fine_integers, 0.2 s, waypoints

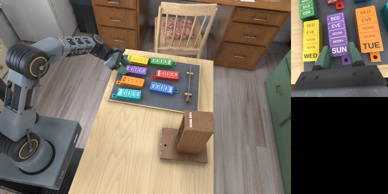R 362 468 35, 75 -1 -67, -2 -100 0, 45. Base. Camera 567 -211 809, -8 56 -83, 99 17 1
36180,46837,3550,28633,-234,12808,4501,0,0,0

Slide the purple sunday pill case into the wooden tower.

36331,46526,5340,28694,-238,12715,3900,10,0,0
